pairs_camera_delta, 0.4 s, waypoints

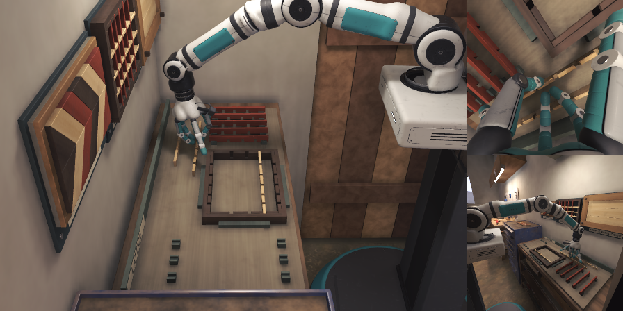R -120 -56 1559, 18 82 55, -98 14 11, 16, tips 0 -16 146, 113 -36 129, 10 13 146, -9 13 146, -110 -35 132. Base. Camera 881, -1 -83 -56

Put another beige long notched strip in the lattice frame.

position x=-2 y=+17 z=+11 grip=+1 thumb thumb_x=+0 thumb_y=+1 thumb_z=+0 index index_x=-1 index_y=+0 index_z=+0 middle middle_x=-1 middle_y=-1 middle_z=+0 ring ring_x=+0 ring_y=+0 ring_z=+0 little little_x=-3 little_y=-1 little_z=-3
